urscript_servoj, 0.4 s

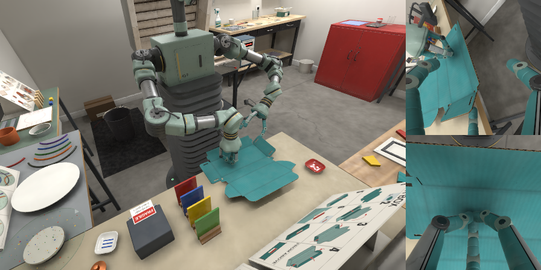R joints 73 17 -92 91 103 -100 47, 483 -33 876, 1 0 -100, 51 86 1, 0, tips 0 -6 145, 5 2 145, -5 2 145. L joints 28 63 -53 120 107 -45 31, 390 152 922, 19 -80 -57, -94 2 -34, 120, tips 0 68 147, 59 -34 147, -59 -35 147. Torso joints 434. Base. Camera 987 -421 1549, -69 35 -63, 50 86 -7
servoj([1.2705, 0.2967, -1.6038, 1.5968, 1.8034, -1.7492, 0.8216]) # right
rq_move(255) # right
set_thumb([0.000, -0.006, 0.145]) # right
set_index([0.005, 0.002, 0.145]) # right
set_middle([-0.005, 0.002, 0.145]) # right
servoj([0.4878, 1.0938, -0.9189, 2.0871, 1.8588, -0.7839, 0.5354]) # left
rq_move(39) # left
set_thumb([0.000, 0.068, 0.147]) # left
set_index([0.059, -0.034, 0.147]) # left
set_middle([-0.059, -0.035, 0.147]) # left
set_torso([0.434])
set_base([0.000, 0.000, 0.0000])

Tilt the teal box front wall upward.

servoj([1.2441, 0.2946, -1.6106, 1.5806, 1.7859, -1.7375, 0.8037]) # right
rq_move(188) # right
set_thumb([0.000, 0.018, 0.128]) # right
set_index([-0.026, -0.015, 0.117]) # right
set_middle([0.027, -0.016, 0.116]) # right
servoj([0.4736, 1.0936, -0.9128, 2.0540, 1.8975, -0.7839, 0.4735]) # left
rq_move(41) # left
set_index([0.058, -0.034, 0.147]) # left
set_middle([-0.056, -0.035, 0.146]) # left
set_base([0.000, 0.000, -0.0001])
